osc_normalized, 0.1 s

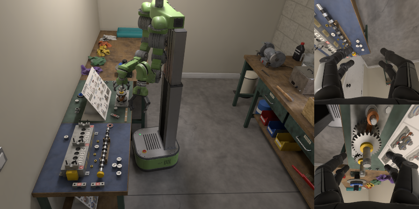R 330 -2 944, 3 -46 -89, 100 5 1, 94, tips 19 -55 147, 18 55 147, -18 55 146, -18 -55 147. L 281 570 1130, 18 34 -93, -88 47 0, 64, tips 18 40 146, 18 -40 147, -18 -40 146, -18 40 147. Base. Camera 482 1741 2023, -22 -78 -58, -97 23 5

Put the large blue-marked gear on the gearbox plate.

[0.027, -0.083, 0.101, 0.027, 0.000, -0.028, -0.64, 0.000, 0.000, 0.000, 0.000, 0.000, 0.000, 0.000, 0.000, 0.000, 0.000, 0.000, 0.000, 0.000, 0.000, 0.000, 0.000, 0.000, 0.000, -0.01, 0.000, 0.000, 0.000, 0.000, 0.000, 0.000, 0.000, 0.000, 0.000, 0.000, 0.000, 0.000, 0.000, 0.000, 0.000]
